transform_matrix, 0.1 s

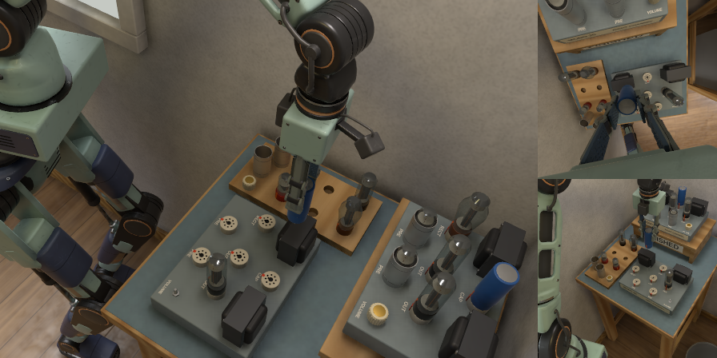R 546 -124 229, 1 1 -100, -25 -97 -1, 33. Base. Camera 545 -605 833, -7 63 -78, 97 21 8
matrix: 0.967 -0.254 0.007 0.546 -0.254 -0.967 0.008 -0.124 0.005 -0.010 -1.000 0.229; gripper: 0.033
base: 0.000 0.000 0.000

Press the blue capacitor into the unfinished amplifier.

matrix: 0.979 -0.203 0.006 0.532 -0.203 -0.979 -0.004 -0.171 0.007 0.002 -1.000 0.216; gripper: 0.000
